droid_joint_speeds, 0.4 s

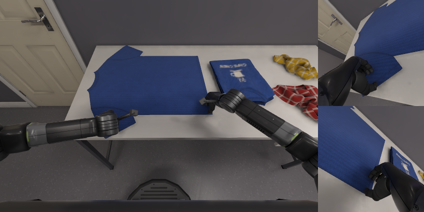R joints 33 46 -52 96 27 -58 48, 500 -259 840, 0 0 -100, 100 0 0, 32, tips 15 24 124, 21 71 125, 4 70 125, -12 71 122, -28 73 109. L joints 51 47 -89 116 17 -86 107, 395 208 841, 0 0 -100, -88 -47 0, 32, tips 15 -23 124, 21 -70 125, 4 -70 126, -12 -71 121, -28 -73 109. Torso joints 386. Base. Head 0 54. Camera 65 0 1468, 58 0 -81, 0 -100 0

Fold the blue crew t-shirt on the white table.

[0.00, -0.01, 0.00, -0.01, -0.01, 0.01, 0.00, 0.67, 0.000, 0.000, 0.000, 0.000, 0.000, 0.000, 0.000, 0.000, 0.000, 0.000, 0.000, 0.000, 0.000, 0.000, 0.000, -0.01, 0.00, 0.00, -0.02, -0.01, 0.01, 0.00, 0.67, 0.000, 0.000, 0.000, 0.000, 0.000, 0.000, 0.000, 0.000, 0.000, 0.000, 0.000, 0.000, 0.000, 0.000, 0.000, 0.000, 0.000, 0.000, 0.000, 0.00, 0.00]
